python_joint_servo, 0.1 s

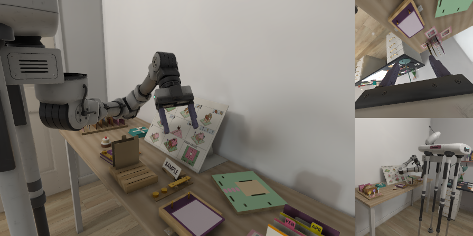R joints -47 76 54 136 69 86 13, 522 -188 1101, -6 -63 -78, 97 -21 9, 77. Torso joints 649. Base. Camera 210 -677 1301, 50 82 -29, 86 -51 4
arm.servo_j([-0.828, 1.321, 0.942, 2.382, 1.210, 1.502, 0.227])
arm.gripper.move(0.077)
torso.move(0.649)
base.move(0.000, 0.000, 0.000)

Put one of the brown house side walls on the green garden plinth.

arm.servo_j([-0.946, 1.309, 0.911, 2.405, 1.134, 1.599, 0.277])
arm.gripper.move(0.037)
